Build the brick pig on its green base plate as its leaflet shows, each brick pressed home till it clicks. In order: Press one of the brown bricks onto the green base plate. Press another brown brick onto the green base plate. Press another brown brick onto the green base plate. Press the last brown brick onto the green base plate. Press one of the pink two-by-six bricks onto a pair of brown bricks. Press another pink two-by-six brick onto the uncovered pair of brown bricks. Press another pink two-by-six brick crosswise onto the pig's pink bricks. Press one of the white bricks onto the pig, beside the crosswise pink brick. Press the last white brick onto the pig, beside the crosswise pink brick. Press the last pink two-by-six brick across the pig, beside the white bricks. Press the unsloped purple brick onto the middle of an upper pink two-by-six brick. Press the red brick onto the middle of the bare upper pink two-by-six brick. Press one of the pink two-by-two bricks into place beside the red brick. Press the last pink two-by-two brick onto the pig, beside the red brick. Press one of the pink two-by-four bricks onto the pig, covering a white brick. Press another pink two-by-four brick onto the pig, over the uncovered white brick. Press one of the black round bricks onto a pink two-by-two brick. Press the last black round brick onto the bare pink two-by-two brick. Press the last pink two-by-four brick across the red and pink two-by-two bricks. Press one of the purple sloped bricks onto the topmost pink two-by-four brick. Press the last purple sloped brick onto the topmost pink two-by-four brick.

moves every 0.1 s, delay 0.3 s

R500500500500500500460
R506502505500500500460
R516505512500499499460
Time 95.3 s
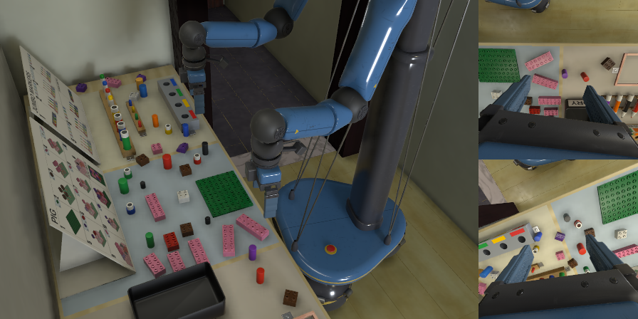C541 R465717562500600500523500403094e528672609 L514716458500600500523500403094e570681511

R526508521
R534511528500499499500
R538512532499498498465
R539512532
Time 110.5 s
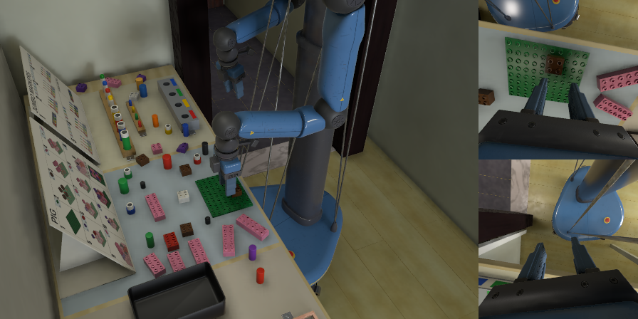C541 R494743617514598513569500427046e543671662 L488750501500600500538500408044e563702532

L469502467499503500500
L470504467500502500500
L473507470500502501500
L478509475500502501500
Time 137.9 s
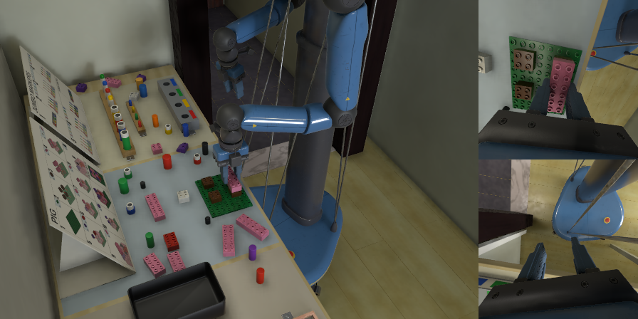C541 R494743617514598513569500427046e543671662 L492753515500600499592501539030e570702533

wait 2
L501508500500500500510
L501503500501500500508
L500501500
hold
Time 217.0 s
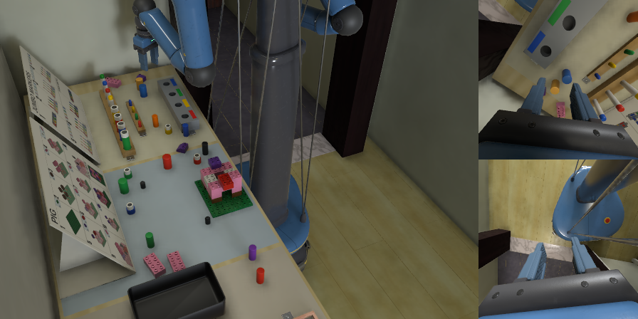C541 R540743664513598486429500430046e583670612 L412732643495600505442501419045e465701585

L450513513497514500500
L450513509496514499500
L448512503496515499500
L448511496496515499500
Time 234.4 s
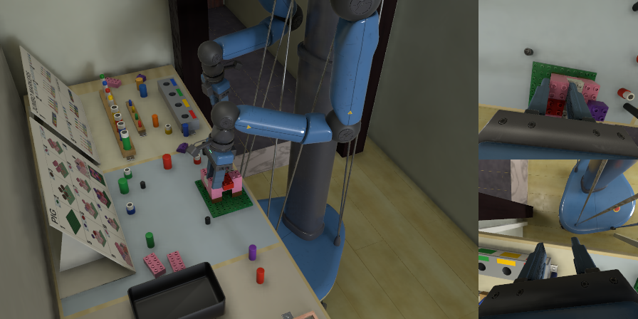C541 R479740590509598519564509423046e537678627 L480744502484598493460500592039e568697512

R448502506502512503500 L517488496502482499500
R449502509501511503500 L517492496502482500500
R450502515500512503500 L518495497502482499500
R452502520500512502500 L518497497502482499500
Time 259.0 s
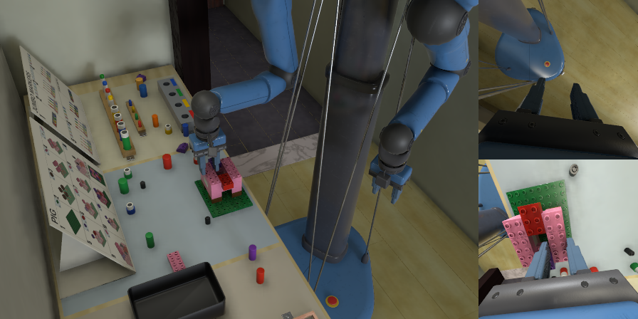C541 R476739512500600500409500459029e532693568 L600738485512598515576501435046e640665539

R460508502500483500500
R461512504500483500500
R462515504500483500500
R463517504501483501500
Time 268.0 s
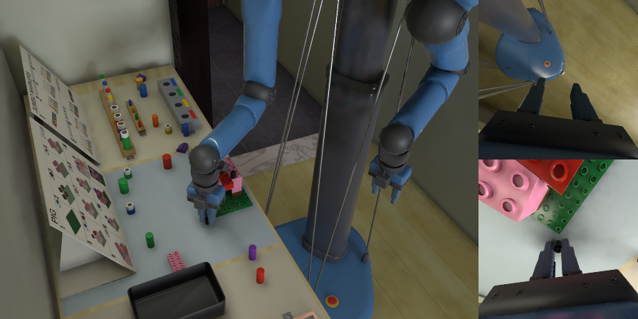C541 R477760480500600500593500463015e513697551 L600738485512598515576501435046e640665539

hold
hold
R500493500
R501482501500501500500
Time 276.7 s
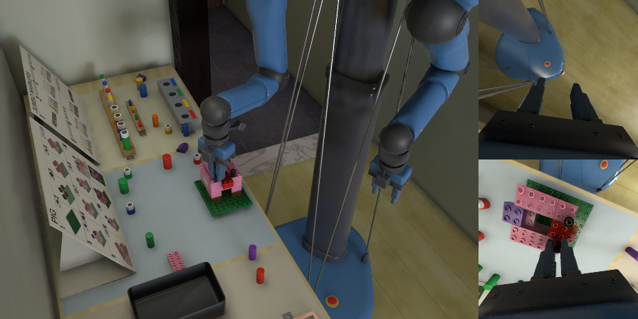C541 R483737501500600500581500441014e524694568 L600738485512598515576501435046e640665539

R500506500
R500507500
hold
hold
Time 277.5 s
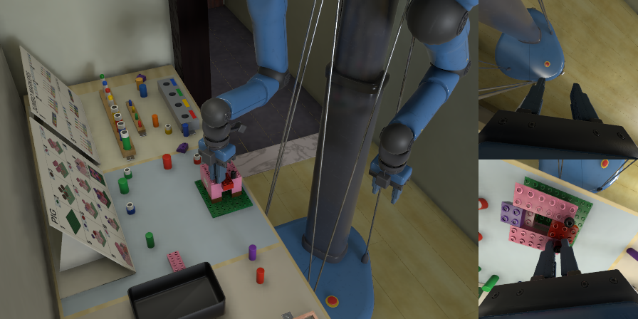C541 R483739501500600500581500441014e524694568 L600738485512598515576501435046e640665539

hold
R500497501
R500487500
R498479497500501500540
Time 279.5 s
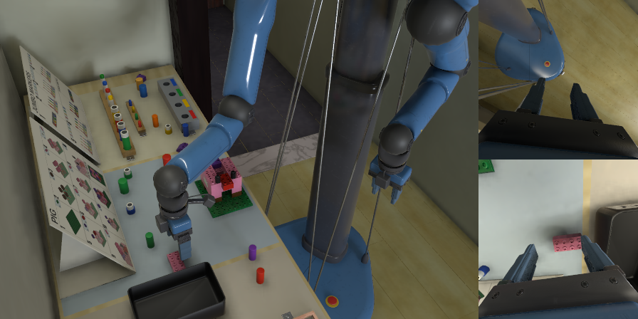C541 R459749447500600501546501411078e496692518 L600738485512598515576501435046e640665539

hold
hold
R501516500
R501530500500500500460
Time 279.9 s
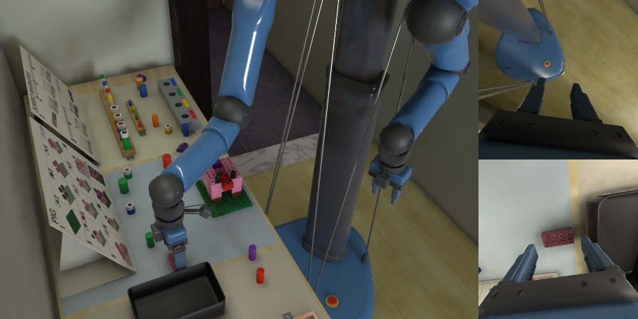C541 R458750442500600500543500410078e494690514 L600738485512598515576501435046e640665539

R500525501500500500460
R499512500500500500460
R500504500
R501501500500500500460
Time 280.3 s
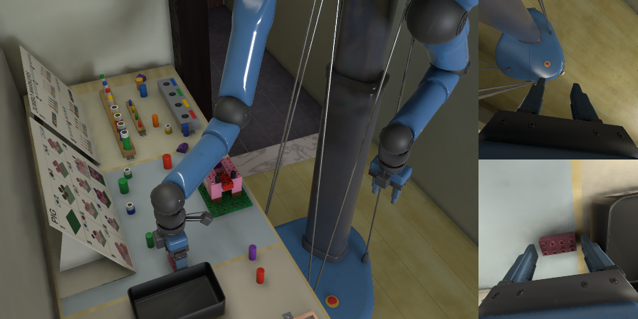C541 R458758442500600500543500410078e494690513 L600738485512598515576501435046e640665539

R501500500500500500490
R500500500500500500490
R500500500500500500490
hold
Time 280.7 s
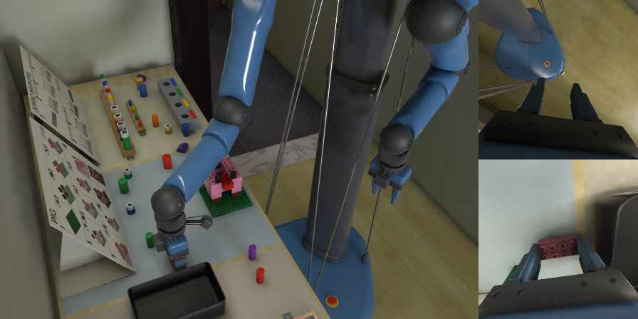C541 R458760442500600500543500410062e494689513 L600738485512598515576501435046e640665539

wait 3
R500490500
R500481502500499500500
R503478511500493501500
R506480521500486501500
R508482526499483501500
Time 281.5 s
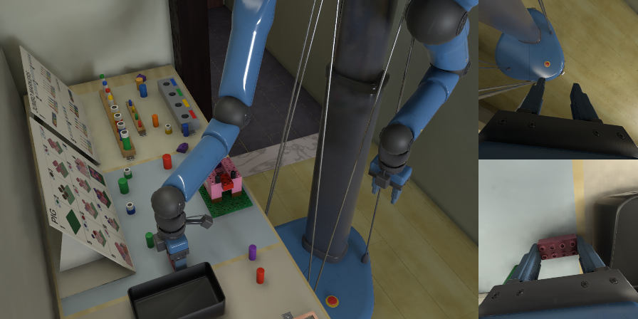C541 R458759442500600500543500410062e494689513 L600738485512598515576501435046e640665539

R509484526499482501500
R510486525500482501500
R510486524500482501500
R510486524500483501500
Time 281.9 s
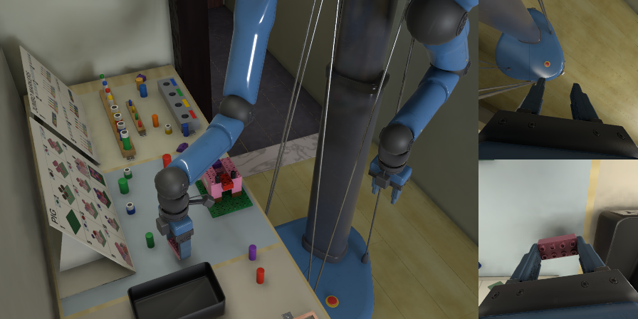C541 R460750450499600499558500419062e498693522 L600738485512598515576501435046e640665539

R511487524500483501500
R511487524500483501500
R512486525500483501500
R512486525499482502500
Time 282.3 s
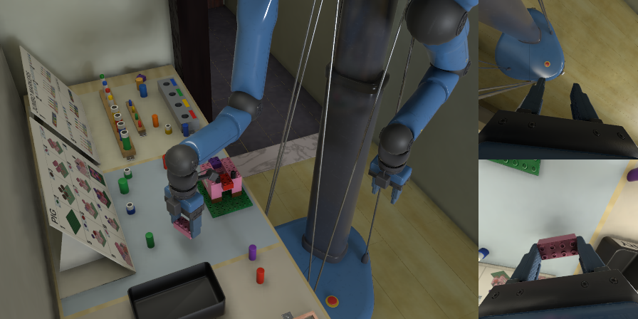C541 R464743461497600497578500437062e503696532 L600738485512598515576501435046e640665539

R512486524499482502500
R512486525500483501500
R512486525500483501500
R512486525500483501500
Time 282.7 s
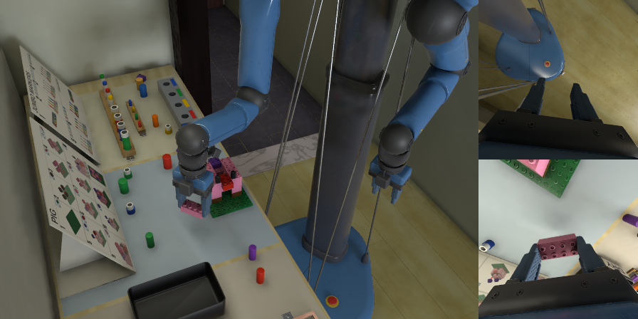C541 R469737472496600495592502460062e509697543 L600738485512598515576501435046e640665539

R513486526500483501500
R513488526500483501500
R513491527501482501500
R513494528502482500500
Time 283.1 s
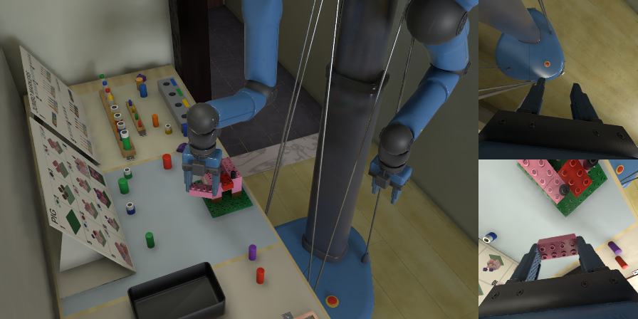C541 R474731483496600493599503486062e514697553 L600738485512598515576501435046e640665539

R513498528503483500500
R513503526503485499500
R512507524504486498500
R510509520504488498500
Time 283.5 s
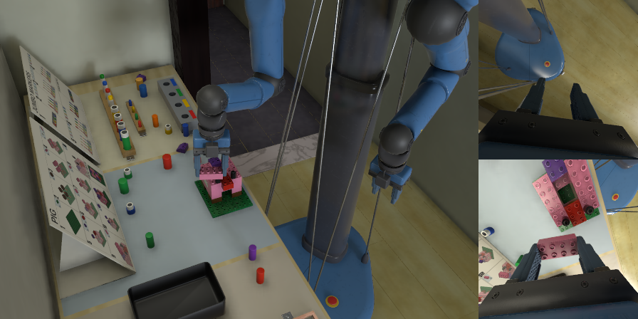C541 R480727495496600493599505513062e521695563 L600738485512598515576501435046e640665539

R508510515503491499500
R505508510502494499500
R503505506
R501502503501499500500
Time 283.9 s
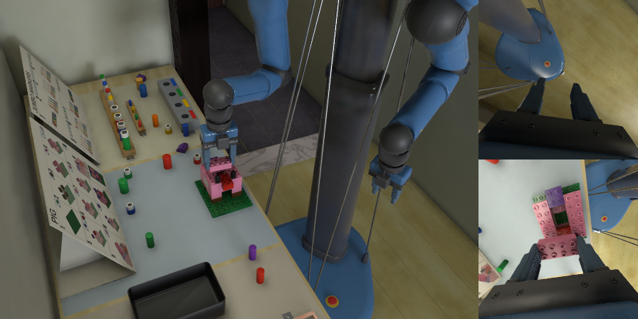C541 R485729506499600498594501534062e527693572 L600738485512598515576501435046e640665539

hold
hold
R500502499
R500505499
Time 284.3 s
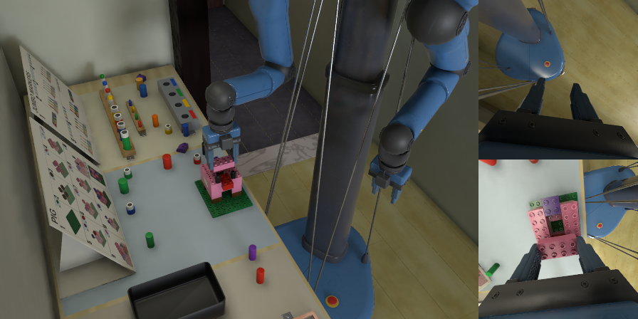C541 R486732509500600500592500540062e528691574 L600738485512598515576501435046e640665539

R500508500
R500510500
R500510500
R501509500
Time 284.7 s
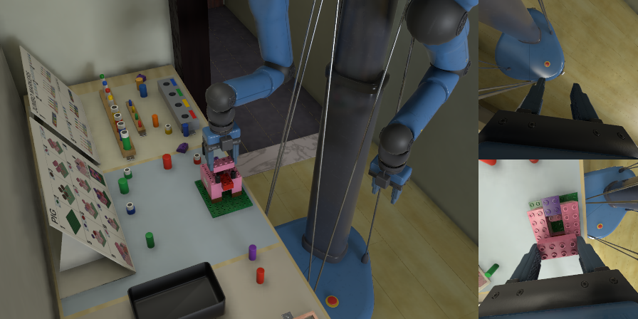C541 R486733509500600500592500540062e528691574 L600738485512598515576501435046e640665539

R501507500
R500505499
R500504499
R500505500
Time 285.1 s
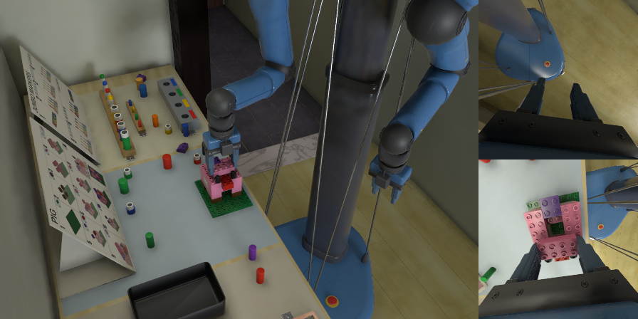C541 R486737509500600500592500540062e529691575 L600738485512598515576501435046e640665539

R500507500
R500510500
R499514500
R499514500
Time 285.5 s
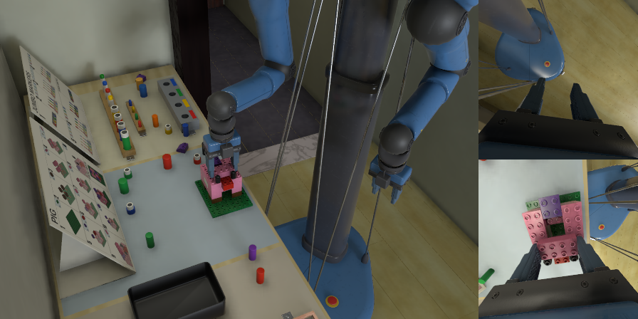C541 R486739509500600500592500540062e529691575 L600738485512598515576501435046e640665539

R499515500
hold
hold
R500508500500499499510
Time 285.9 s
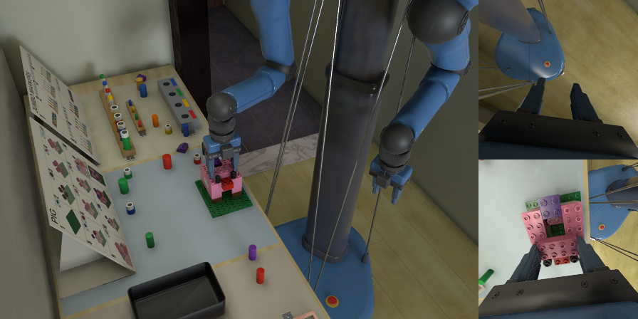C541 R486740509499600500592500540062e529691575 L600738485512598515576501435046e640665539

R500502500500500500508
R500501500
hold
hold
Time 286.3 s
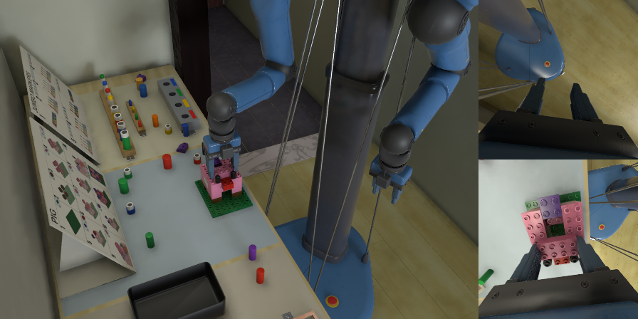C541 R486740509500600500592500540062e529691575 L600739485512598515576501435046e640665539

R501497501
R500487500
R497477501500501500475
R484477508501506502500
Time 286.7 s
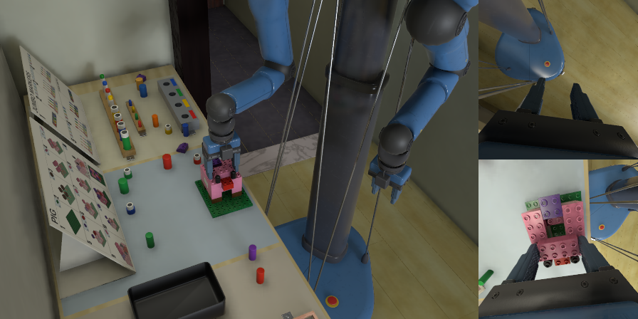C541 R486740508500600500592500540070e529691575 L600738485512598515576501435046e640665539

R470484516503511504500
R464490520504514505500
R463493520504515506500
R462496521505515506500
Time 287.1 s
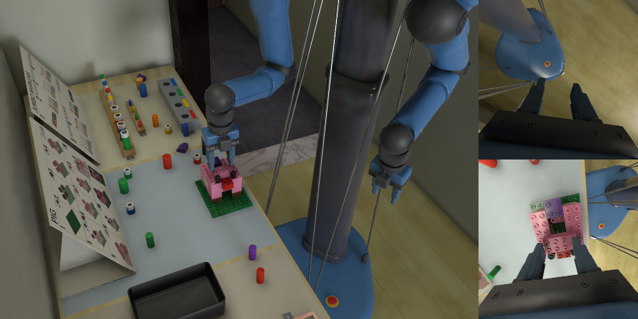C541 R484732510498600500593501536045e529692573 L600738485512598515576501435046e640665539

R461499522505515506500
R462500523504515506500
R462500523504515506500
R462500525504515506500
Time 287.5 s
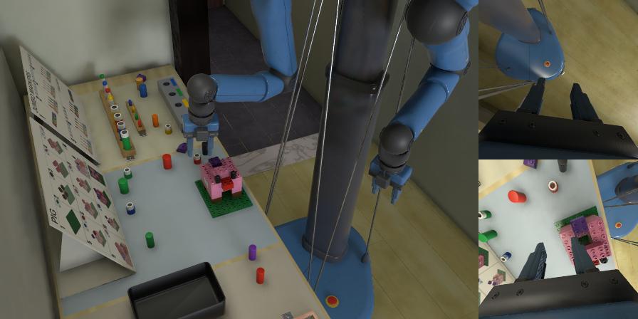C541 R467729518491599507599507516045e531694564 L600738485512598515576501435046e640665539

R463501526504515506500
R468501526503514506500
R473501524502512506500
R480501519502508505500
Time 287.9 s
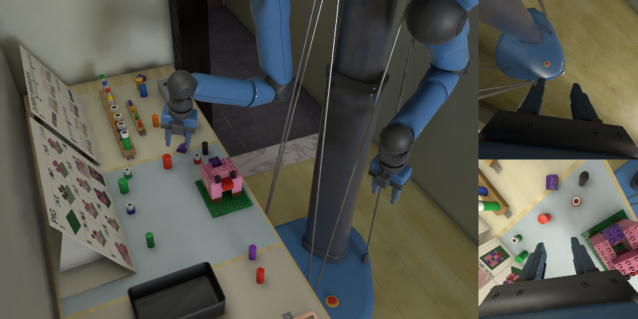C541 R451729528486598515599515494045e526696555 L600738485512598515576501435046e640665539

R487501513502505503500
R494500507501503502500
R498500502
hold
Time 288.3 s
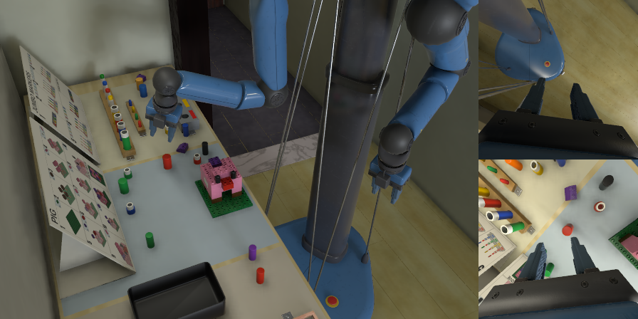C541 R439729538482596521595523477045e522697550 L600738485512598515576501435046e640665539

hold
B499499499
B495495496
B490489491
B485484486
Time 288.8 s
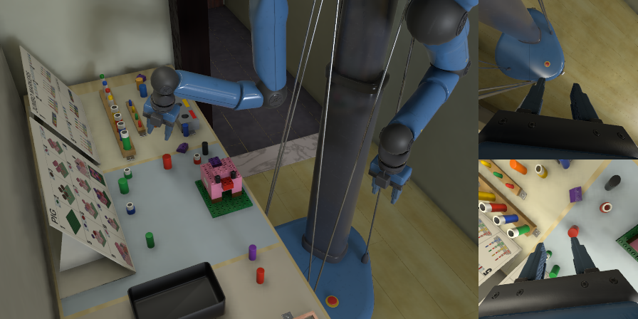C541 R437729540480596522594525475045e521697550 L600738485512598515576501435046e640665539

B481479482
B477475479
B473471476
B470469473
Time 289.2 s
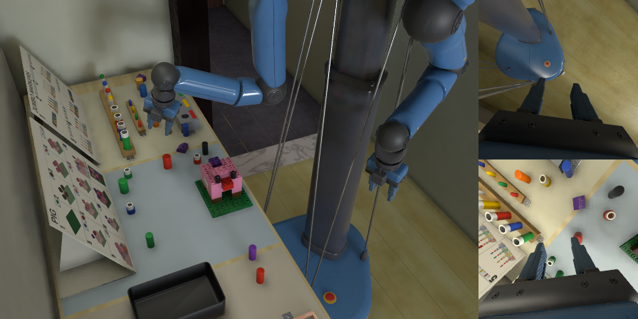C541 R436729548481595523593525473045e521697557 L598739489512598515574501433046e639665543

B469467471
B469467470
B468466470
B468467471
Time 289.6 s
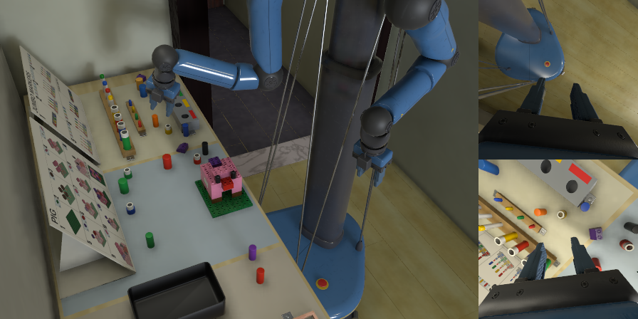C541 R435729574483596524591525466045e520697577 L591738504513598514569501428046e637665554

B470468473
B473471475
B476474477
B479478480
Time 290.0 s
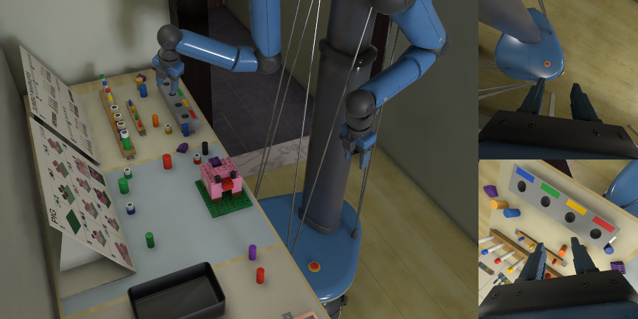C541 R436729607485596525587525458045e520697601 L585738522515598512562501422046e635665567

B484483485
B489488490
B494493494
hold
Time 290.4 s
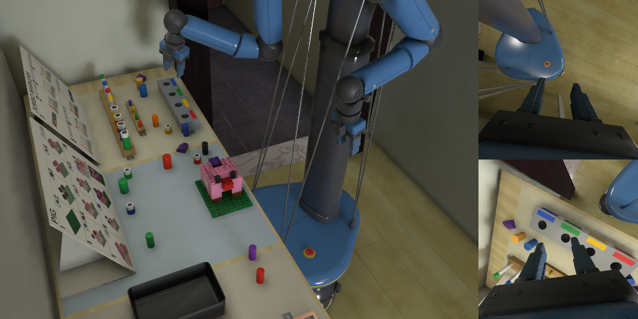C541 R439729632487596526584525452045e523697620 L582738537515598511556500417046e635665578

hold
hold
hold
hold
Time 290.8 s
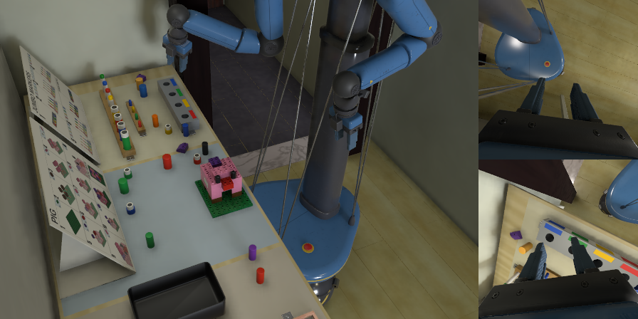C541 R440729639487596526583525450045e524697625 L581738541516598511555500416046e635665581

hold
R492504506499500499500
R483508511497500498500
R473512517495500498500
